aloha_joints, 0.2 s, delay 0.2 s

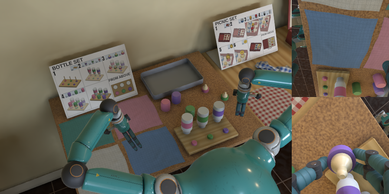R joints 119 109 -84 129 -74 86 86, 381 -347 109, 0 -1 -100, -77 64 0, 32, tips 0 -25 145, 12 26 146, -12 23 146. L joints 140 93 -95 116 -55 79 49, 434 218 193, -1 -31 -95, 100 -1 0, 126, tips 0 75 145, 12 -74 147, -12 -74 147. Torso joints 375. Base. Camera -442 486 1405, 63 -26 -73, -43 -90 -6
[2.448, 1.631, -1.653, 2.021, -0.954, 1.378, 0.856, 1.00, 0.000, 0.075, 0.145, 0.012, -0.074, 0.147, -0.012, -0.074, 0.147, 2.078, 1.894, -1.465, 2.248, -1.291, 1.509, 1.500, 0.26, 0.000, -0.025, 0.145, 0.012, 0.026, 0.146, -0.012, 0.023, 0.146, 0.375, 0.000, 0.000, 0.000]

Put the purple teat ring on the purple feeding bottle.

[2.447, 1.630, -1.653, 2.020, -0.954, 1.378, 0.856, 1.00, 0.000, 0.075, 0.145, 0.012, -0.074, 0.147, -0.012, -0.074, 0.147, 2.095, 1.838, -1.414, 2.385, -1.263, 1.505, 1.912, 0.14, 0.000, -0.006, 0.138, 0.012, 0.011, 0.142, -0.012, 0.009, 0.142, 0.375, 0.000, 0.000, 0.000]
